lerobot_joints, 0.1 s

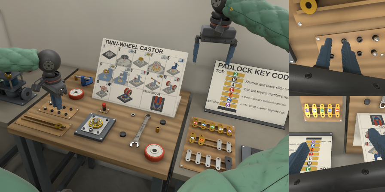R joints 120 63 -107 99 -75 98 -145, 748 -457 320, 0 0 -100, 0 100 0, 110. L joints 94 44 -100 111 90 -82 33, 720 148 62, 0 0 -100, 56 83 -1, 20. Torso joints 621. Base. Camera -45 -251 665, 83 3 -56, 8 -100 6
{"right_j1.pos": 120.5, "right_j2.pos": 63.2, "right_j3.pos": -106.6, "right_j4.pos": 99.1, "right_j5.pos": -75.3, "right_j6.pos": 98.3, "right_j7.pos": -145.0, "right_grip.pos": 100, "left_j1.pos": 93.9, "left_j2.pos": 43.9, "left_j3.pos": -99.7, "left_j4.pos": 111.4, "left_j5.pos": 90.0, "left_j6.pos": -82.0, "left_j7.pos": 33.3, "left_grip.pos": 18, "t1.pos": 620.8, "forward.pos": 0.0, "left.pos": 0.0, "turn_left.pos": 0.0}

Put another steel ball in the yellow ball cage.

{"right_j1.pos": 119.6, "right_j2.pos": 63.4, "right_j3.pos": -105.9, "right_j4.pos": 99.4, "right_j5.pos": -75.7, "right_j6.pos": 98.2, "right_j7.pos": -144.8, "right_grip.pos": 100, "left_j1.pos": 92.6, "left_j2.pos": 48.0, "left_j3.pos": -99.5, "left_j4.pos": 109.0, "left_j5.pos": 88.6, "left_j6.pos": -81.7, "left_j7.pos": 35.9, "left_grip.pos": 18, "t1.pos": 628.0, "forward.pos": -0.1, "left.pos": 0.0, "turn_left.pos": 0.0}
